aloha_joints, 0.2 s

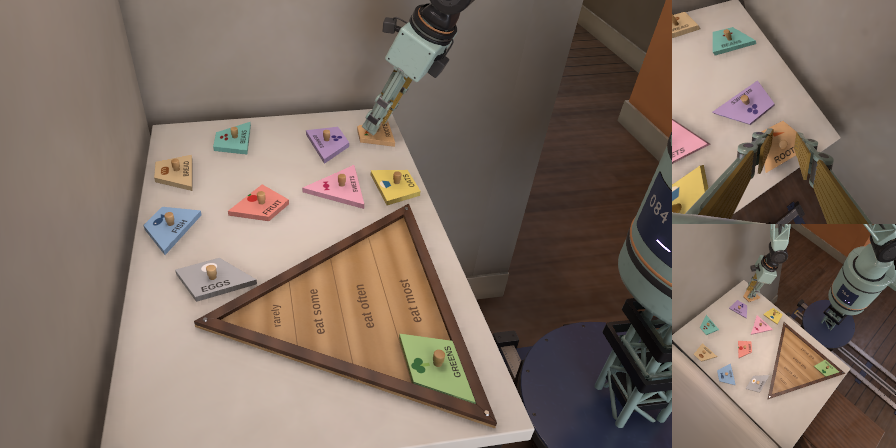R joints 42 48 135 -4 -27 -1, 538 -441 45, 32 -25 -91, -61 -79 0, 44. Torso joints 153. Camera 787 665 698, -11 -75 -65, -99 14 0
[0.729, 0.831, 2.354, -0.063, -0.465, -0.010, 0.25, 0.153]

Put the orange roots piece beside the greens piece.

[0.730, 0.831, 2.354, -0.064, -0.464, -0.010, 0.02, 0.153]
